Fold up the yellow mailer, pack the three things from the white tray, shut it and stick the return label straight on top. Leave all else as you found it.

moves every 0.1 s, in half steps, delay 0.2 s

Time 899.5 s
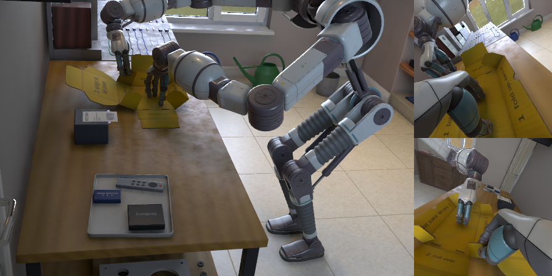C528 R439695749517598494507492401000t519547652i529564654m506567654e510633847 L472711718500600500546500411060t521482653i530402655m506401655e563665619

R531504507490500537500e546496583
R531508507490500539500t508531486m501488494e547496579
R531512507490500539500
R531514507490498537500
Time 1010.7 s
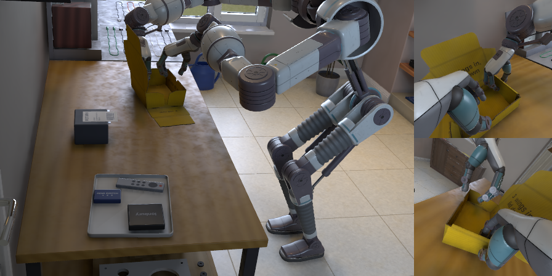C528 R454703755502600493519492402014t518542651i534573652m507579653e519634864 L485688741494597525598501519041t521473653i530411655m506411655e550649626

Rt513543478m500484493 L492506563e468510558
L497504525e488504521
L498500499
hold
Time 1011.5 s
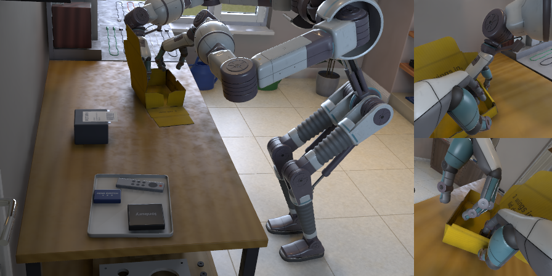C528 R454703755502600493519492402014t519542651i534573652m507579653e519634864 L482691758494597525598501518041t521473653i530411655m506411655e542651638

R500502500502516501500
R500502500502518501500t515543477
R500500500501518503500e506484513
R500500500499518502500
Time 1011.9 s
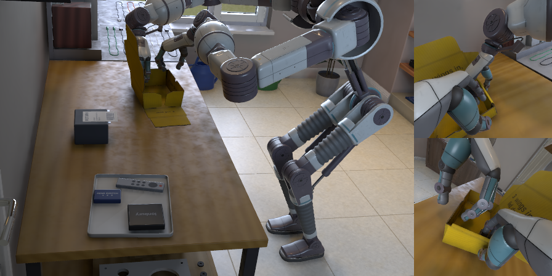C528 R454703755502600493512492401014t519542651i534573652m507579653e520634866 L482691758494597525598501518041t521473653i530411655m506411655e542651638

R500500500499514502500
hold
Rt513543477i496472487m500487494
R500500500502500501500
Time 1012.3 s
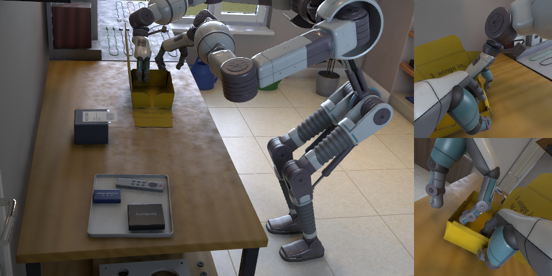C528 R454703755501600492502492400013t522541651i534574653m507576653e522632868 L482691758494597525598501518041t521473653i530411655m506411655e542651638

Ri498473487m500488494
Ri503477490m500490495
Rt507544477i505477491m500494497
Rt507548475i505472490m500489497
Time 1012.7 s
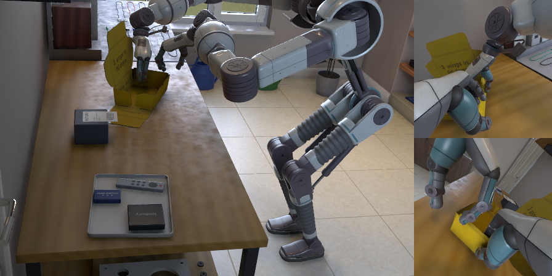C528 R454703755501600492502492400012t527541651i524575652m507572651e522632868 L482690758494597525598501518041t521473653i530411655m506411655e542651638

Rt505547475i504469487
R501502503i502466485
hold
Rt503546475i503468486m501489495
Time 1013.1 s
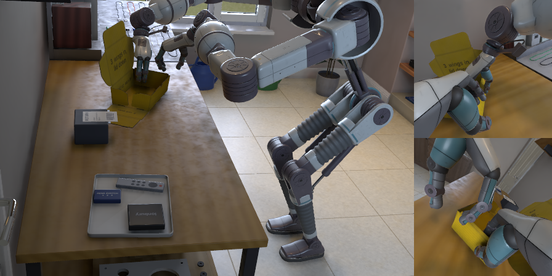C528 R454703755500600492502492400010t529543651i527576654m506572652e522632868 L482691758494597525598501518041t521473653i530411655m506411655e542651638

hold
Rt502546475i502467485
R500502500t500546475i500466484
R500502500503492499500
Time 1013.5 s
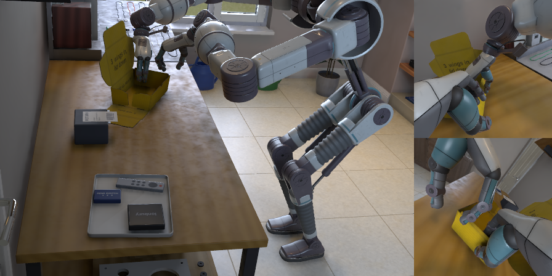C528 R454703755500600492502492400010t530543652i530576654m507572652e522632868 L482691758494597525598501518041t521473653i530411655m506411655e542651638

R500502500503484499500
R501502498501478498500
R499502497501478496500t499546475
R498502499503478497500
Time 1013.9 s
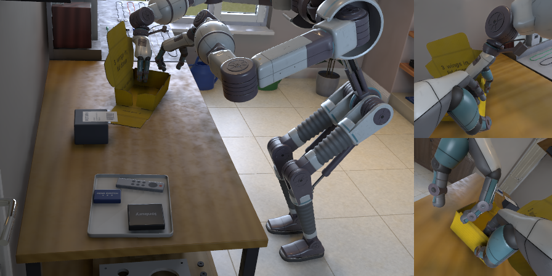C528 R454703755500600492509492401010t529543652i529576654m507572652e521633867 L482691758494597525598501518041t521473653i530411655m506411655e542651638

R500502500503478499500
R500502500503478499500t498546475
R500502500503478499500
R498502499503478499500e484498475
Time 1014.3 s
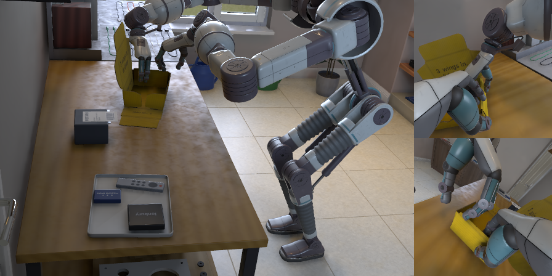C528 R454703755502600492524492403010t529543652i529576654m507572652e519635863 L482691758494597525598501518041t521473653i530411655m506411655e542651638

R501502498503478499500t497546475
R500502500503478499500
R500502500503480499500 L500500500
R500502500503486499500t497546475m500489495
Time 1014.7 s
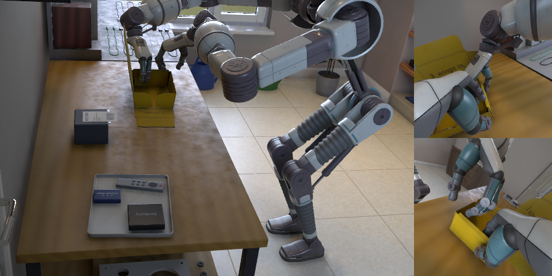C528 R454703755503600492538492408010t528543652i529576654m507572652e516635858 L482691758494597525598501518041t521473653i530411655m506411655e542651638

hold
R500502500
hold
L501502503500496500500
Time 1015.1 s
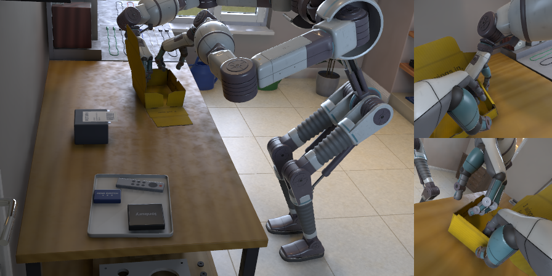C528 R454703755503600493545492411011t526543652i529575654m506573652e515636856 L482691758494597525598501518041t521473653i530411655m506411655e542651638

Rt497546475 L502504518500484500500
L505510532500474500500
L506516530500478500500
L503522514
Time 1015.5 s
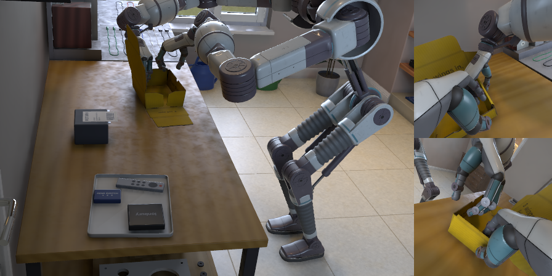C528 R454703755503600493545492411011t525543652i529575654m506573652e515636856 L483691761492597525596501528041t521473653i530411655m506411655e540653643

L500522500
Rt497546475m501487495 L501524496e503504497
R500502500500508500500 L503528499
R497502501500516500500 L503532499i499499501
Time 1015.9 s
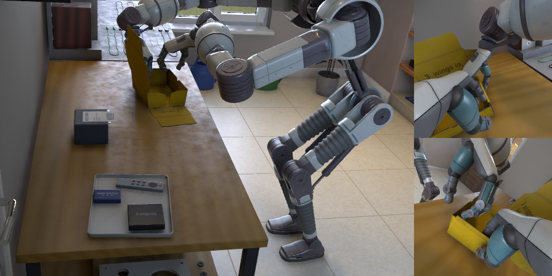C528 R455703755503600493545492411011t524543652i529575654m507574653e515636856 L483693762489596525595502532041t521473653i531412654m506411655e539655646

R497504501502520501500 L503534499i498498501
R497504501503520499500e510490519 L503538499
R497504501501522498500 L503544499
R495504502500520500500 L503546499
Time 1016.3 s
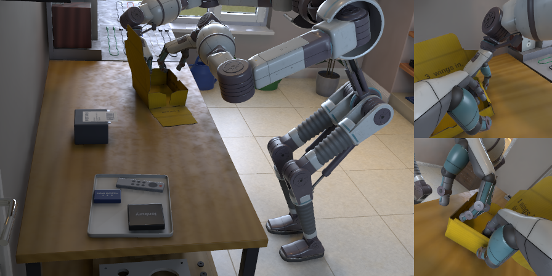C528 R455703755503600493533493406011t522542652i529574653m507575653e517635860 L483694762487596525595505532041t521473653i531411654m506411655e540656645

R495504502500512500500t500546475i500470486 L503546499i497498502
L501546498
hold
hold
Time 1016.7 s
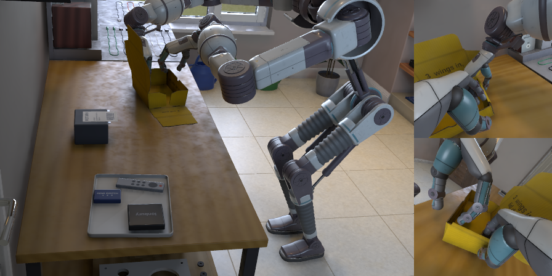C528 R455703756502600492524492403012t519543652i528573653m508577654e519635863 L484694762485595526595506532042t521473653i531411654m506411655e540656645

Rt502543478i501472487m499485495 L499546502497496486500i497499501
Rt500538482i501476489m499488496 L499544504497494486500i496499501
Rt499532486i501480491m500490496 L498544506495492485500
Rt498526490i500484494m500491497 L495544507495492485500
Rt497520493i501488496m500493498
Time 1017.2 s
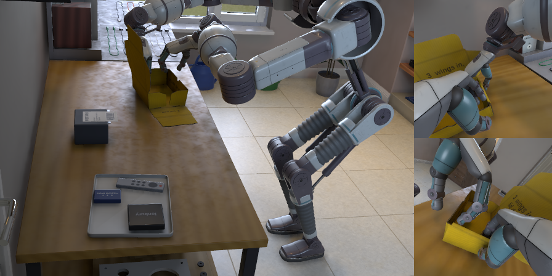C528 R455703756502600492524492403012t519542652i528573653m506577654e519635863 L484694763484595525594507535042t521473653i530411654m506411655e540657646

Rt497514495i501492497m500495499
Rt498513496i501493498m500496499 Li498497502
Rt500511496i501494498m500495498
Rt500510497i500495498 L499542502i499496502
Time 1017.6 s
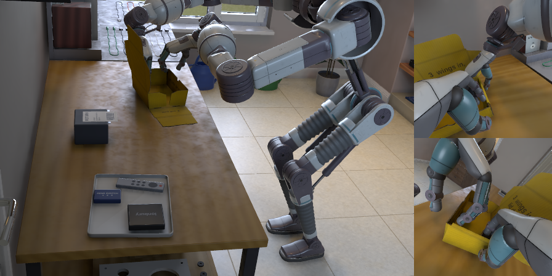C528 R455703755502600492524492403014t517541652i530574654m507578654e519635863 L483694763483596524592507538041t521473653i529412655m506411655e539657648

Rt501509497 L497528503
Rt501509498m500495499 L494512504e492494510
R493506502i500495499 L492500504499500487500i499496501e492490510
Rt501509498i500496499 L496492500t500499500i500499500m500502500
L499492491i501501499
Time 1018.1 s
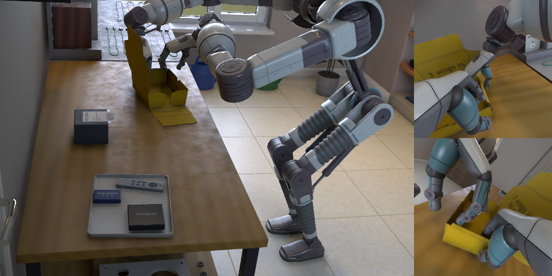C528 R455703755502600492524492403015t517540652i530574653m507577654e519634863 L483693764486596523593504537041t521473653i528411656m506411655e538656649

Rt502509498 L503496482i502505499
L505502476t500499500i501505499
L505508476t500496499i501507499m500501499e510498478
L497532484t500498500i500504500m500503500e511508483
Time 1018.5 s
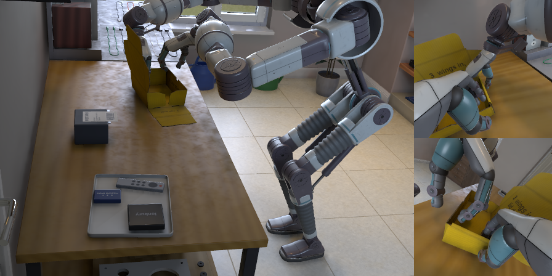C528 R454703756502600492524492403015t518540652i530574654m507577654e519634863 L483692761489597523593501538039t522472653i530412655m506413655e539655646

Rt503510498m500496499 L489554489t500496500m500504500e512520492
L482548491t500500501m500500501e510518495
L478520492t500495499i500504499m500501499
L481504493t500499500i500500499m500501500
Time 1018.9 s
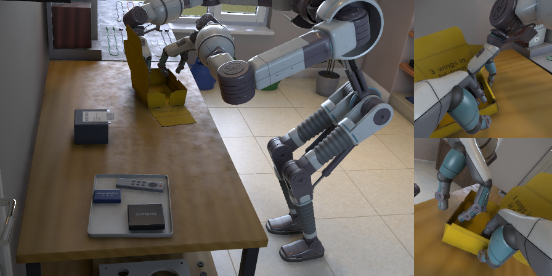C528 R454703756502600492524492403015t518540653i530574654m507577654e519634863 L483699758490597523593501537032t522469653i530417655m506416654e541658644

Rt504509497 L487502495i500499500
L489500496
L489500496
Lt500498500
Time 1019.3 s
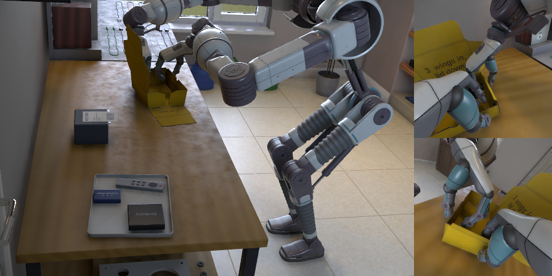C528 R454703756502600492524492403015t518540652i530574654m507577654e519634863 L479700757490597523593501537030t522468653i530418654m506417654e541658643

L494502498
Lt500495500
Rt505510498 Lt500494500
Rt505509498i499497499m499497499 Lt500493499
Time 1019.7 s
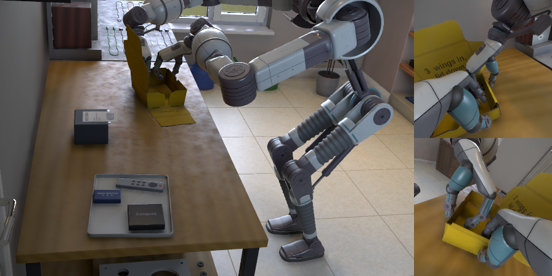C528 R454703756502600492524492403015t518540652i530574654m507577654e519634863 L478700756490597523593501537034t521471654i530417655m506417655e542658643

Rt505507499i499498500 Lt500492499
Rt505506499i500499500m499498499
Rt505505499i500499500 Lt501492499
Rt505505499 Lt502492498
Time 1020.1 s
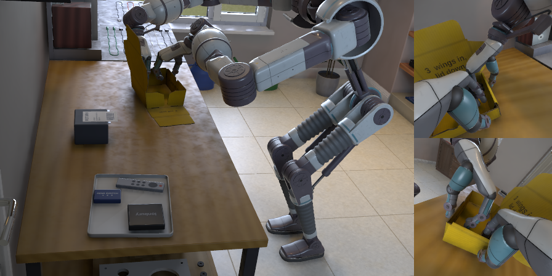C528 R454703756502600492524492403016t519540653i529575654m506577654e519634863 L478700756490597523593501537032t520470654i530417655m506417655e542658643

Rt504504499
Lt502492498
Ri500499500
Lt503493499
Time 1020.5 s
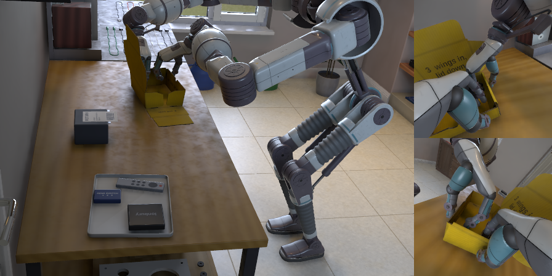C528 R454703756502600492524492403017t521539653i529575654m506578654e519634863 L478700756490597523593501537030t520468653i530417655m506417655e542658643

hold
Lt503493499
Lt502497500i500502500m500502500
Ri500499500 L501500503499500502500t501495499i500503499
L504500501t501486497i500509498m500504499
Rt502504500 L506500502499500504500t503473492i500516495m500508497
L506500502499500504500t504469489i500518494m500509496
